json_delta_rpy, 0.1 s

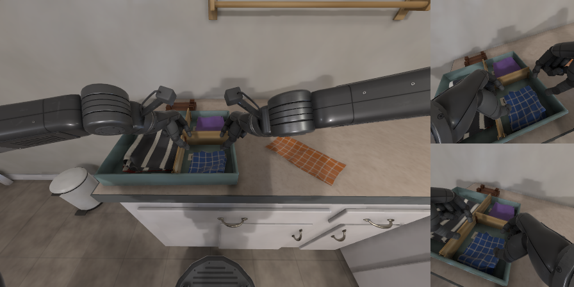R 418 -24 138, 4 48 -87, 100 -1 4, 24, tips 15 20 125, 16 74 126, 6 43 75, -10 41 66, -22 39 60. L 419 87 139, 3 -44 -90, -100 1 -4, 24, tips 15 -20 124, 16 -74 126, 6 -44 74, -10 -40 66, -22 -39 59. Base. Head 0 42. Camera 90 1 436, 72 0 -69, 0 -100 0

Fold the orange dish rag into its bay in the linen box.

{"right": {"position": {"x": 4.3, "y": -2.6, "z": 3.0}, "rotation": {"roll": 0.0, "pitch": 0.4, "yaw": 0.0}, "grip": 0.29, "thumb": {"thumb_x": 0.0, "thumb_y": -2.0, "thumb_z": 0.0}, "index": {"index_x": -0.9, "index_y": 2.3, "index_z": 0.0}}, "left": {"position": {"x": 3.6, "y": 2.4, "z": 3.4}, "rotation": {"roll": 0.0, "pitch": 0.5, "yaw": 0.0}, "grip": 0.29, "thumb": {"thumb_x": 0.0, "thumb_y": 1.5, "thumb_z": 0.0}, "index": {"index_x": 0.0, "index_y": -1.6, "index_z": 0.0}}}
